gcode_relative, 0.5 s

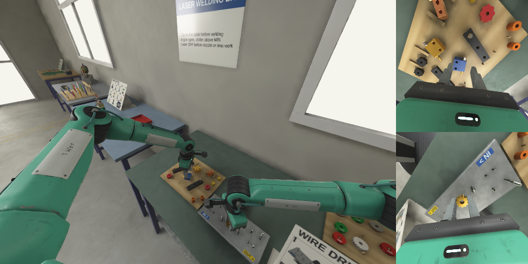R 436 -25 85, 0 0 -100, 89 46 0, 27. L 649 221 63, 0 -1 -100, -100 3 0, 44. Base. Camera 143 24 688, 81 22 -55, 26 -96 0

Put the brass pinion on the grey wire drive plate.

T1 G91 G1 X0.6 Y0.0 Z-11.4 A0.0 B0.0 C0.0 S17.0
